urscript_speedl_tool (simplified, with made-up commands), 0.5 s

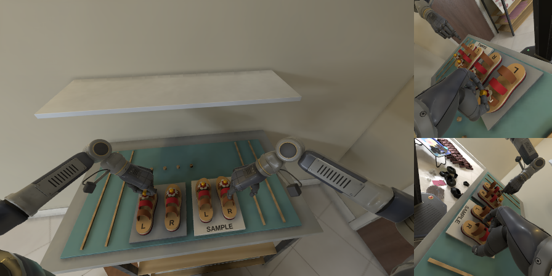R 119 531 278, 0 100 0, -99 0 -12, 43, tips 15 7 125, 15 87 125, 7 43 74, -10 40 66, -22 39 59. L -236 583 311, 0 100 0, -99 0 15, 4, tips 17 -33 106, 18 -59 107, 6 -45 63, -10 -43 56, -22 -42 51. Base. Camera 670, 0 68 73, 100 0 0

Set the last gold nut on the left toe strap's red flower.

right: speedl(in_tool([-0.001, -0.001, 0.000, 0.00, 0.00, 0.00]), a=5)
right: rq_move(142)
right: set_thumb([0.000, 0.000, 0.000])
right: set_index([0.000, 0.000, 0.000])
right: set_middle([0.000, 0.000, 0.000])
right: set_ring([0.000, 0.000, 0.000])
right: set_little([0.000, 0.000, 0.000])
left: speedl(in_tool([0.001, -0.002, -0.001, -0.01, -0.01, 0.94]), a=5)
left: rq_move(233)
left: set_thumb([0.000, 0.014, 0.004])
left: set_index([-0.004, -0.020, 0.008])
left: set_middle([0.000, 0.000, 0.000])
left: set_ring([0.000, 0.000, 0.000])
left: set_little([0.000, 0.000, 0.000])
set_base([0.000, 0.000, 0.000])
